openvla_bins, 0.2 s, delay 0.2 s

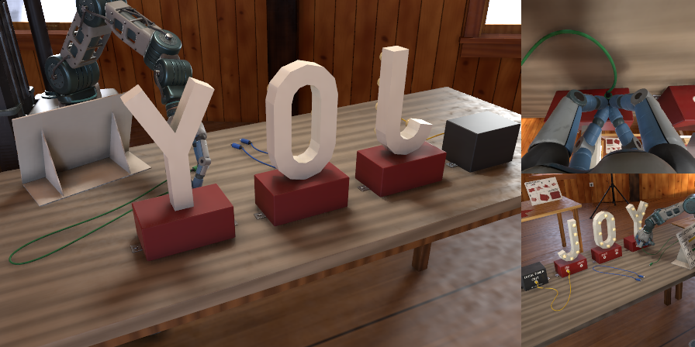R -157 22 1097, 19 98 -10, 85 -21 -49, 5, tips 0 -14 155, 16 0 156, 0 10 157, -8 0 157. Base. Camera 599, -3 -88 -47

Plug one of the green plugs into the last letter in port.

128 130 127 128 128 128 0 128 128 128 128 128 128 128 128 128 128 128 128 128 128 128
